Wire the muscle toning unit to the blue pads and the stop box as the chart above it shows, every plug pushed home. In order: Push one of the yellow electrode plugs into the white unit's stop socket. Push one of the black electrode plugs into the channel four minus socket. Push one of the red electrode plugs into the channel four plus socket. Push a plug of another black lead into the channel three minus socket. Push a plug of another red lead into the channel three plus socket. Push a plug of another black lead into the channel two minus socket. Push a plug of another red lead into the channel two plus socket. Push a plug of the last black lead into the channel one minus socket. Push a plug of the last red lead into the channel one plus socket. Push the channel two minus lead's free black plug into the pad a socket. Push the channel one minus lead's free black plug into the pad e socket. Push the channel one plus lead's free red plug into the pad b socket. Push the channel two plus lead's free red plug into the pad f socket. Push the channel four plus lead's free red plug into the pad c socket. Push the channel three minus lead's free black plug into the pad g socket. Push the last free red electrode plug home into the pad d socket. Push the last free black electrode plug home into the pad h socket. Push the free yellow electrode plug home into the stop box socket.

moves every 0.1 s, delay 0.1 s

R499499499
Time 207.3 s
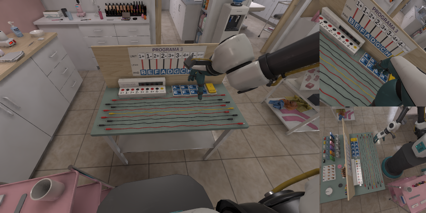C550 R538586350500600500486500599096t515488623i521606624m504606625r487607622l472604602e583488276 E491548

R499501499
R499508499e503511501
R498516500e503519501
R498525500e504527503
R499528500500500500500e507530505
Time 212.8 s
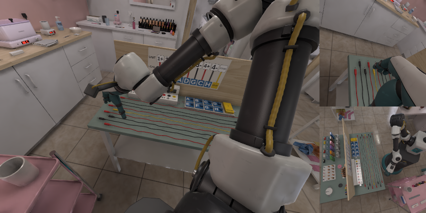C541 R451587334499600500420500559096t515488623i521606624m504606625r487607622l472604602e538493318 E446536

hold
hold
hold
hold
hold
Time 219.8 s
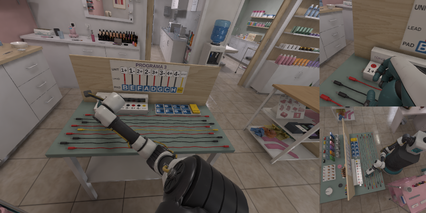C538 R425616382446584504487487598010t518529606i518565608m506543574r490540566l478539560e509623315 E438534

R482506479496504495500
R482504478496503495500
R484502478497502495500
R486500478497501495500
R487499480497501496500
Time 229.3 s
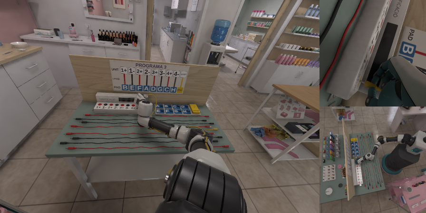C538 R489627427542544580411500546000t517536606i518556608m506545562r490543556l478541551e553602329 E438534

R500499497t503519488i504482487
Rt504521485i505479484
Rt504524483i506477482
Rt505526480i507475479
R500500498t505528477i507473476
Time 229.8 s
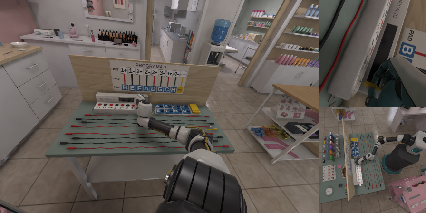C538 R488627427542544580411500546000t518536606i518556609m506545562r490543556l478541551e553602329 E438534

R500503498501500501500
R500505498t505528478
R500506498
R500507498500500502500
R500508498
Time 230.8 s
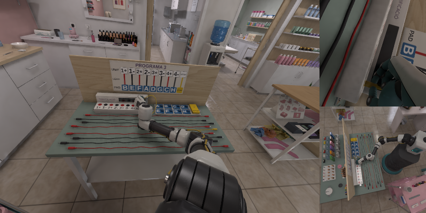C538 R488630427540542581411495546000t516537606i518557609m506545562r490543556l478541551e552605328 E438534

hold
hold
hold
R501507499498501499500t504515491i504483489
R500503499497501497500t501500500i500499500
R499498496497501496500t500498500i500502500
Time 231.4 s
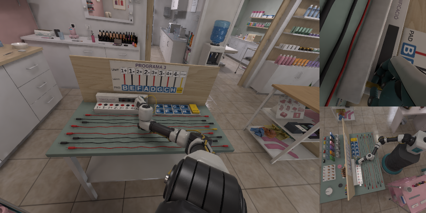C538 R488630427540543581411495546000t514537605i518557609m506545562r490543556l478541551e552605328 E438534

R497493492498500497500t500496500i499504500
R492484485498501500500t501492501i499508499m500499503r500499502l500499501
R488475477496503505500t502493501m500499507r500498506l500499504
R485465473492508512500t503496500i500504499m500499509r500499505l500499503
R481460470488511518500i500500499r500499503l501499505
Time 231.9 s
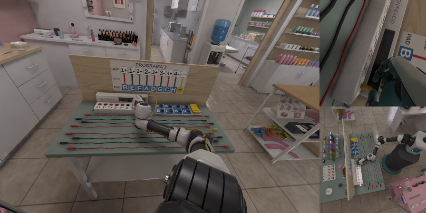C538 R485624420541549577413497549010t516529606i517565608m506544567r490541560l478540554e553601329 E438534

R472470467486513521500t501500500m500500505r500500502l501500503
R462487463485514521500r500500502l500500503
R454501460485514522500r500500502l500500502
R451504459485513522500r500500502
R452506459485513522500r500500502
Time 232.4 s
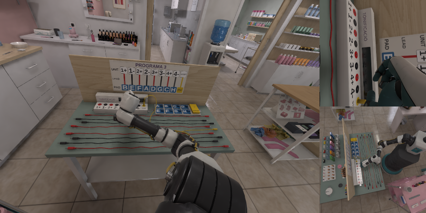C538 R467617402532579552431482570010t517529606i517565608m506543574r490541563l478540558e529617323 E438534

R453507460485513521500r500500502l501500501
R454508460486514521500
R454508460486514522500l500499501
R453508459485513522500
R454509459485513522500
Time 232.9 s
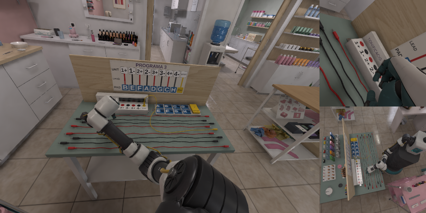C538 R442622381506597525457480588010t517529606i517565608m506543574r490541565l479539560e501625308 E438534

R454509459485513522500
R455510460486513522500
R458513463486513521500
R464516466487512519500
R474516475490509515500
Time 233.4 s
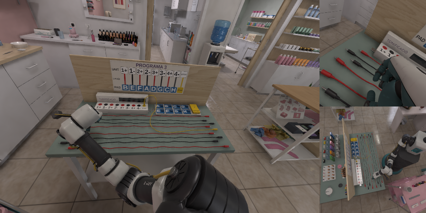C538 R418629361472596502484493599010t517529606i517565608m506543574r490541566l478539560e487627291 E438534

R484514484493506511500
R494508492
R498502496499501502500
hold
hold
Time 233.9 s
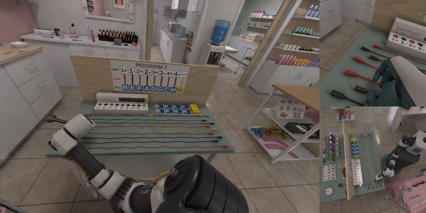C538 R411634355460592497493500600010t517529606i517565608m506543574r490541566l478539560e487629286 E438534

R501498499
R499502499
R495509499
R491515498
R490517498500500501500
R492515498
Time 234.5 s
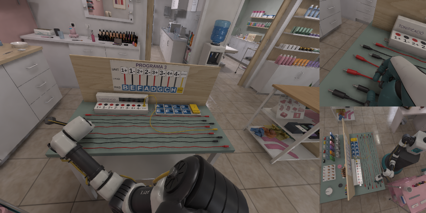C538 R409638355460592497492500600010t517529606i517565608m506543574r490541566l478539560e487629285 E438534

R496512499
R499509499
R500508499
R500505499
hold
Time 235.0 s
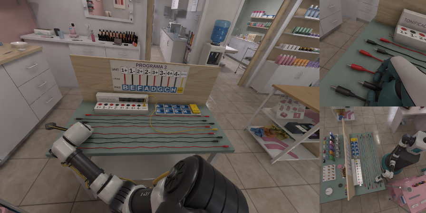C538 R407644355459591497492500600010t517529606i518565607m506543574r490541566l478539560e488629284 E438534

R500502499
Rt500500501
hold
hold
Rt500503501i500497501
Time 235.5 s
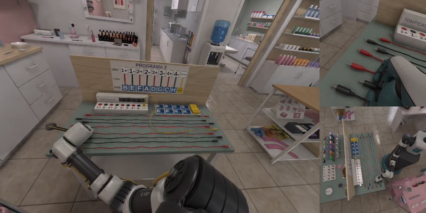C538 R407645355459591497492500600010t518529606i518565607m506543574r490541566l478539560e487629285 E438534

Rt500505500i500495500
hold
Ri501495500
Ri501495500
Rt499502500
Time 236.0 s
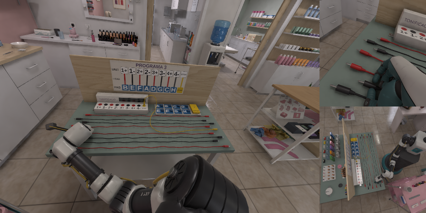C538 R407645355459591497492500600004t518533606i518560608m506543574r490541566l478539560e487629284 E438534

Rt499497500i500495500
Ri500495500
Rt500508496i501492495m500500499l501500499
R501502497t502521489i504483487m500500497r500500497l501500497
R501501497t504530481i506477480
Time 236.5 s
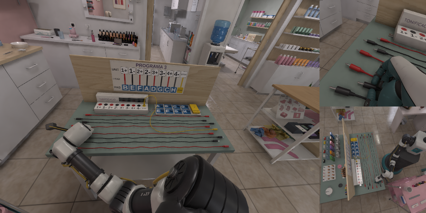C538 R407645355459591497492500600001t518534605i519555607m506543573r490541565l479539559e488629284 E438534

R501491499t504529480i506476480m500500497r500500497l501500497
R501478501501499498500m500500497r500500497l501501497
R502467509506495492500t504527481m500500497
R503462518512489485500t503523485i505478484m500500497r500500497l500500498
R504462524515486479500t502519488i504481487m500500497r499500497l500500498
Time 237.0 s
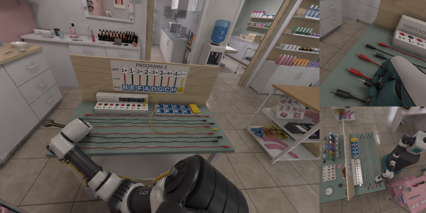C538 R408636358466594500488495599000t518537605i519556607m507543568r491540560l480540555e483626288 E438534

R504465526516485477500t502515491i503484490m500500497l500500498
R508468528517485477500m500500497r500501497l500501498
R514470530518484477500t502514492i503485491m500500497l500501498
R528476533517485478500t502517489i503483488m500501498
R541483537516486479500t503521486i504480486r499501499l500501499
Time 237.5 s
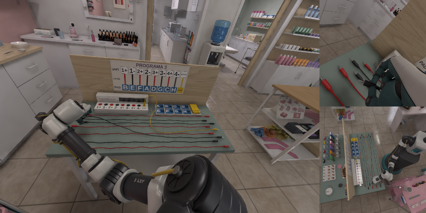C538 R414621373502597524457479588000t518536606i519556608m507544563r490541556l479541551e479619299 E438534

R551489539515487480500t503523484i505478484m500501499r499502499
R554492539514488481500t503520487i504480486
R556494538513488482500t503521486l500501500
R556494538513488483500t502517490i503483489m500501499r500501499l500501499
R556494538513488483500t502513493i503487492
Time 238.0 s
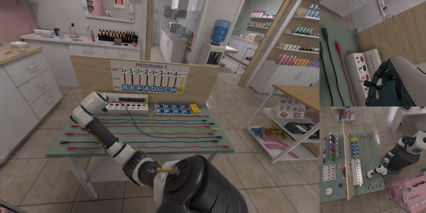C538 R441616394525584549431479570000t518536606i519556608m507545562r490543555l478542551e503621314 E438534

R556495538513489482500t502513492
R557495538513489482500i503487492m500500501l500500501
R557496538513489483500
R550504538513488483500
R541516538513489483500
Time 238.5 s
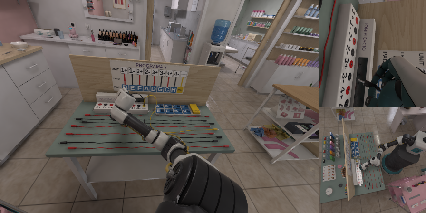C538 R470614415535560572414490550000t518536606i519556608m507546562r490543555l477542551e541608329 E438534

R527522531510491487500
R515522522507494491500t502515491i503486491r500500501
R506513511504496495500t502514492i503487492
hold
R501498499
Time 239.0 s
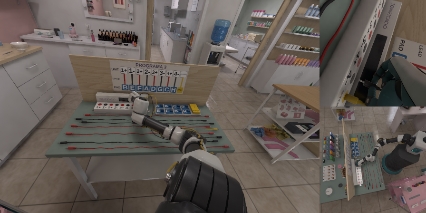C538 R480623427535544583408500539000t518536606i519556608m507546562r490543556l477542551e547606329 E438534

hold
R501498499
R500499499
R500503500
R500505500
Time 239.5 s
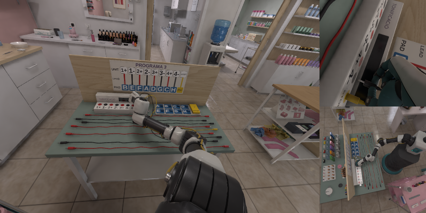C538 R480624428535544583408500539000t518536606i519556608m507546562r490543556l477542551e546606329 E438534

R500504500
R500502499
R500501498
R500500497
R501501497t502515491i503486491
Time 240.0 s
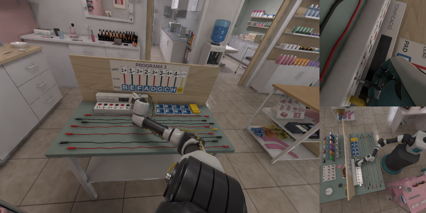C538 R480626428535544583408500539000t518536606i519556608m507546562r490543556l477542551e546608328 E438534

R500501497t502514492i503487492
R500500496
R500500495
R500499496i503486491
Rt503518489i504483488
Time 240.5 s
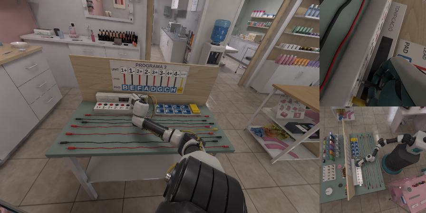C538 R479627426535544583408500539000t518536606i519556608m507546562r490543556l477542551e546608327 E438534

Rt503521486i505480485
Rt503523484i505478483
Rt504527480i506475479
R501501498t505528479i507474478
R501503498500500501500i507474477
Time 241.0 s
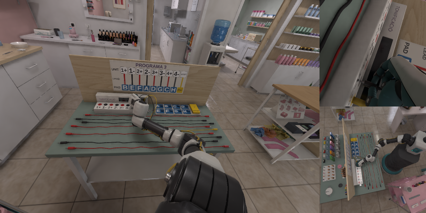C538 R479627426535544583408500539000t517537606i518557608m507546562r490543556l477542551e546608327 E438534

R501505498
R501506498501500502500
R501507498
R501509498500501502500
R501509499
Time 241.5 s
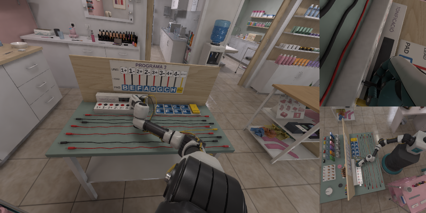C538 R479629427534543584408497539000t517537606i518557608m507546562r490543556l477542551e546610326 E438534

R501509499500500502500
R502512499
R502513499500500501500
R502513500
R501513500
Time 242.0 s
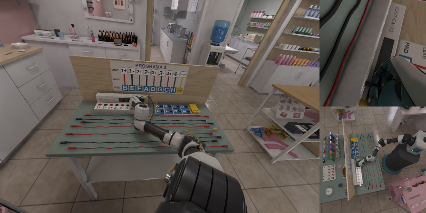C537 R479630427532543585408494538000t515538605i518558608m507546562r490543556l477542551e546610327 E438534

R501512500498501500500
hold
hold
R501507500498501498500t505517489i504481487
R501503499498501497500t501503499i501496499
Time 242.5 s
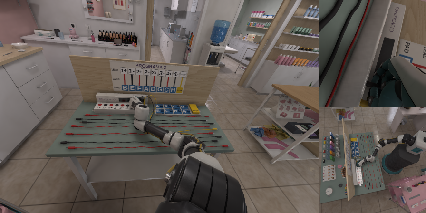C537 R479630427532544584408495539000t514538605i518558608m507546562r490543556l477542551e545610327 E438534

R499498496498500496500t500498500i500501500
R497493492498500496500t500496500i499504500
R494484484497501499500t501493500i499507499m500499502r500499501l500499501
R491474476495503504500t502493501i499507499m500498506r500500503l501498504
R487464470490506510500t503496501i500503500m500498507r500499504
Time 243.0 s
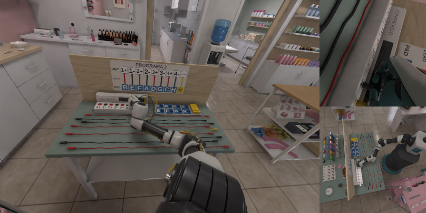C538 R477626420535548581409498540009t515531605i518564608m507544565r490543557l478541552e547608326 E438534

R483459466484509515500m500499507r500498507l501498505
R474471461481510518500m500500506l500500503
R466489455480510518500r500500503l500500503
R461502452481510518500r500500502
R459505452481509517500r500500502
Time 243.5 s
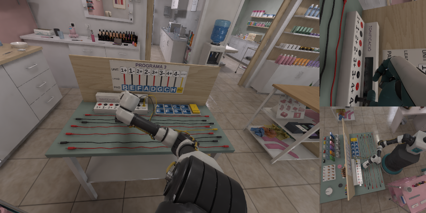C538 R463617400527579556419487557009t517529606i518565608m507543573r490541564l478540558e534613326 E438534

R460506452481509517500
R461506453482509517500m500500501r500499501l501499501
R461508453482510517500
R461508453482510517500
R461508452481510518500
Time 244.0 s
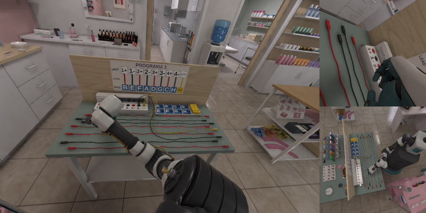C538 R442622375506597524434486574009t517529606i518565608m507543574r490540566l479539559e509625311 E438534

R461508452481510518500
R462509452481509517500
R461510453482509517500
R464513455482509517500
R469516460483509516500
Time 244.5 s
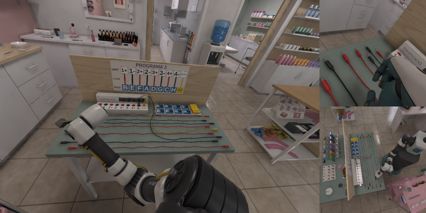C538 R421628351477597494451494587009t517529606i518565608m507543574r490540566l479539559e495630293 E438534

R478517470486507513500
R487514482491504509500
R494508491496502505500
hold
hold
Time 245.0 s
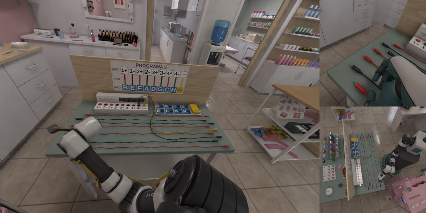C538 R413634342463591482458500591009t517529606i518565608m507543574r490540566l479539559e494632284 E438534

hold
R497505497
R493512495
R491517494
R491517495
R494514496
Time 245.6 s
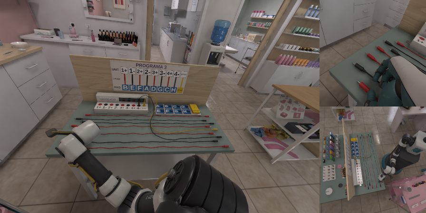C538 R411639341463591482458500591009t517529606i518565608m507543574r490540566l479539559e494633281 E438534

R497511497
R500508498
R501507499
R501504499
hold
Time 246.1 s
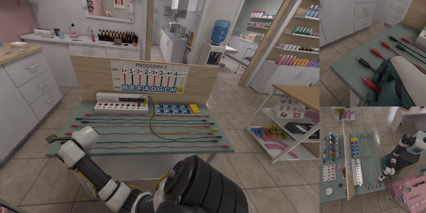C538 R409645340463591483458500591009t517529606i518564608m507543574r490540566l479539559e495633279 E438534

R500502499t500499501i499500500
hold
hold
Rt501499501
Rt500504501i500495500
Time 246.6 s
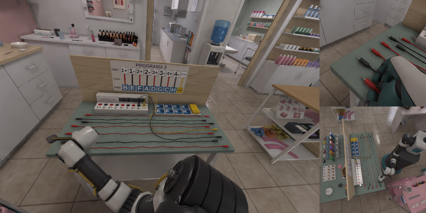C538 R409645340463591483458500591009t517529606i518564608m507543574r490540566l479539559e495633280 E438534

hold
Rt500504500i501495500
Rt500503500i501495500
Ri500495500
Rt499500500i500499500
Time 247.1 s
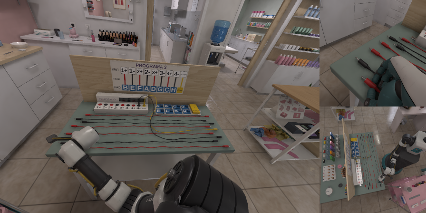C538 R409645341463591483458500591003t518533606i519559608m507543574r490540566l479539559e495633280 E438534

Rt500508496i501491495m500500499r500500499l500500499
Rt502520488i504481487m500500497r500500497l500500498
Rt504528480i507474479l501500497
Rm500500497r500500497
R501496498i506475480m500500497r500500497l501501497
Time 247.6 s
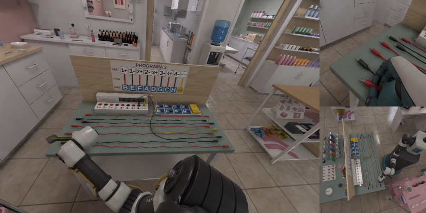C538 R409645340463591483458500591000t517537604i519557607m507543572r490540563l479539557e495633279 E438534

R501486498500500499500t504526482i506474480m500500497r500500497
R501473504504498497500t504526481m500500497r500500497l500500498
R501463517511494490500t504524483i506475481m500500497r500500497l500500498
R502460528517491484500t504520487i505478485m500500497l500500498
R502462534520490481500t503516490i504481488m500500497r500501497l500501498
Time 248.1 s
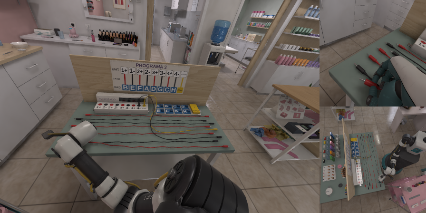C538 R410634345472595490453495588000t517538605i519557607m507544567r490540559l479540553e487629285 E438534

R505465536521490480500t502513492i503484491m500500497l500501498
R510467538522489479500m500500497
R519473541521489480500t503517489i504482488m500501498r499501499l500501499
R531481544520490482500t504520487i504480486r499502499
R540488547518491483500t504523484i505478483m500501500
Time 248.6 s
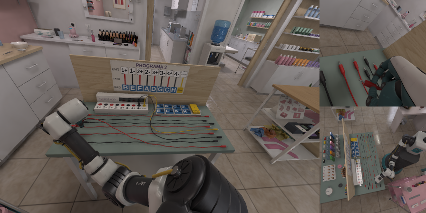C538 R417619366505597523434486574000t517537605i519556608m507544562r490541556l478541551e482621298 E438534

R545492547517492484500t505525482i506476481r500502500
R547493547516492485500t504523484i505478483m500501500r500501499
R547494545516492486500t503520487i504480486l500501500
R546494545516492486500i505480485
R546494545516492486500t503518489i504482488
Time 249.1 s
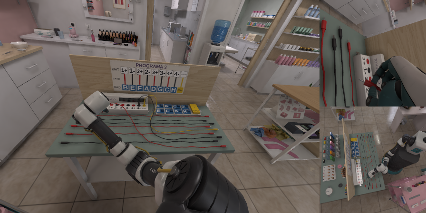C538 R441616391525582552420487559000t517537605i519556608m507545562r490543555l478542550e504621315 E438534

R547495546516493486500t503515491i503484490
R547495546515493486500t503516491
R545500546515492485500t502513493i503486492
R538511544515492486500t502513492
R529522538513493488500t503516490i504484489
